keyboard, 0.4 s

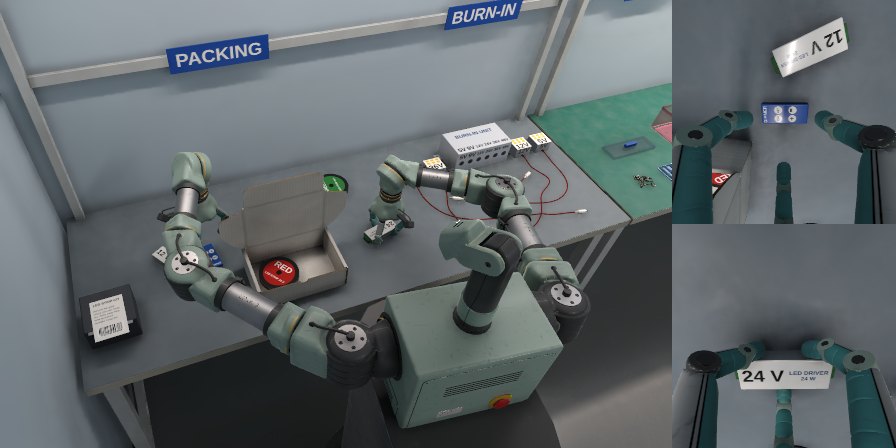R 205 1190 1063, 0 100 0, -99 0 -10, 50, tips 0 -32 146, 27 14 145, -31 18 146. L -291 1105 950, 0 100 0, -87 0 48, 76, tips 0 46 147, 40 -23 146, -40 -23 146. Base. Camera 2006, 4 74 67, 100 -5 0

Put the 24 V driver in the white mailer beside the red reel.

R> r31 x19 thumb 0 3 0 index -1 1 0 middle 4 -3 -1
